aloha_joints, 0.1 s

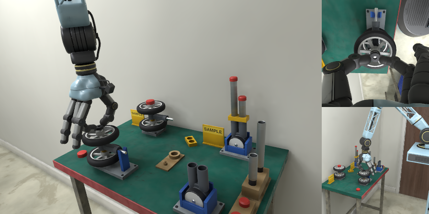R joints -7 43 16 122 -35 19 -126, 562 189 140, 0 1 -100, -100 4 0, 18, tips 0 -22 158, 30 100 174, 0 19 160, -30 103 173. Torso joints 667. Camera 163 -387 420, 74 58 -33, 59 -80 -11
[-0.118, 0.758, 0.279, 2.129, -0.611, 0.324, -2.191, 0.12, 0.000, -0.022, 0.158, 0.030, 0.100, 0.174, 0.000, 0.019, 0.160, -0.030, 0.103, 0.173, 0.667]

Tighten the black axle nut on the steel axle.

[-0.196, 0.748, 0.187, 2.125, -0.432, 0.300, -1.870, 0.02, 0.000, -0.013, 0.153, 0.030, 0.096, 0.176, 0.000, 0.004, 0.152, -0.030, 0.098, 0.175, 0.667]
